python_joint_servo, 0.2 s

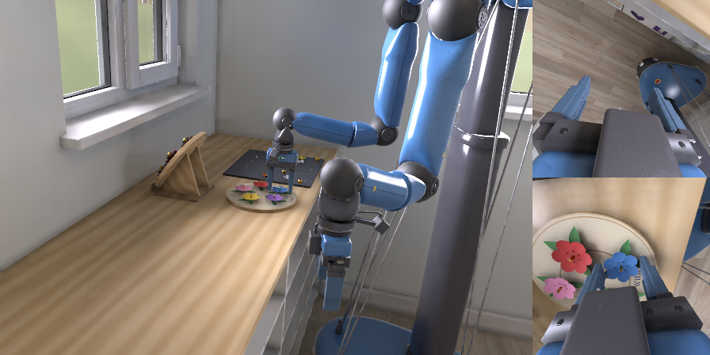R joints -7 -5 107 0 -101 106, 401 -177 35, 0 0 -100, -99 15 0, 57. L joints 47 3 107 0 -111 -47, 330 487 92, 0 0 -100, 0 -100 0, 94. Torso joints 713. Base. Camera 478 1282 603, -2 -94 -35, -100 0 6
right.servo_j([-0.118, -0.090, 1.859, 0.002, -1.766, 1.845])
right.gripper.move(0.057)
left.servo_j([0.828, 0.061, 1.875, 0.000, -1.936, -0.827])
left.gripper.move(0.094)
torso.move(0.713)
base.move(0.000, 0.000, 0.000)

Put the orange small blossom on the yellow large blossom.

right.servo_j([-0.102, -0.087, 1.888, 0.002, -1.799, 1.838])
right.gripper.move(0.043)
